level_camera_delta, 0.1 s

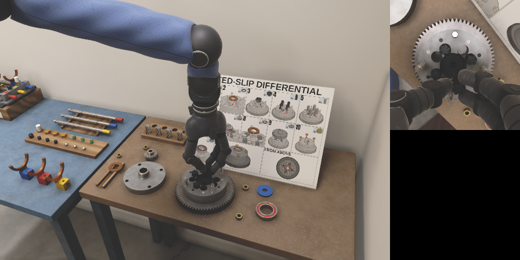R 0 605 698, -1 100 1, 92 0 39, 6, tips 0 -14 176, 15 13 178, -15 16 178. Base. Camera 1524, -3 57 82, 100 6 0

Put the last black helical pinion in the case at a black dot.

R514508489500501499494t500509496i500493497m500493497 B500500500
